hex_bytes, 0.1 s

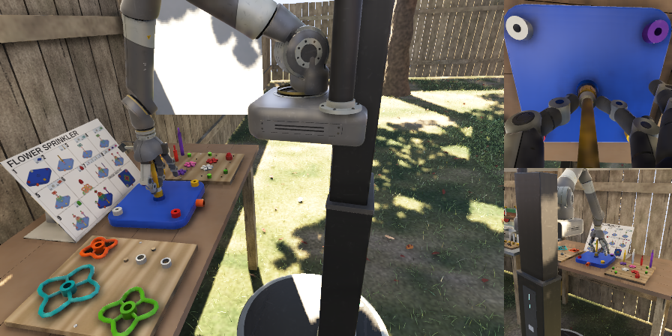R -355 485 918, -1 100 2, 16 -1 99, 23, tips 0 -25 176, 30 94 176, 0 21 178, -30 95 176. Base. Camera 559, -2 43 90, 100 5 0

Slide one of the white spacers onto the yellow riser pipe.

8018007D4800800800D2A8007EF801800800800800815803800800800800800800
